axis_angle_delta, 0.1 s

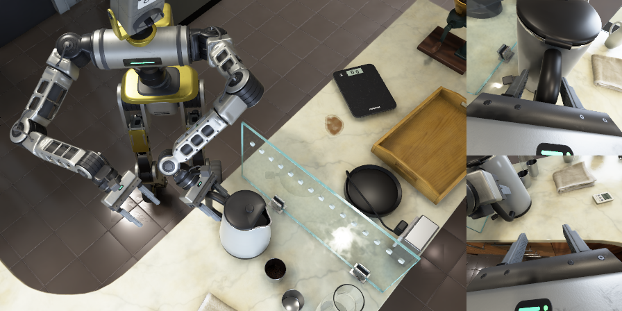R 557 10 134, 47 67 -58, 82 -58 0, 71. L 552 227 125, 43 67 -60, 84 -54 -1, 61. Camera 1080 254 1334, -50 1 -86, 5 100 -2

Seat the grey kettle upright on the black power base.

right position: 0.0 0.0 0.0
left position: 0.1 0.1 -0.3; rotation: 0.89 -0.46 0.02 0.2
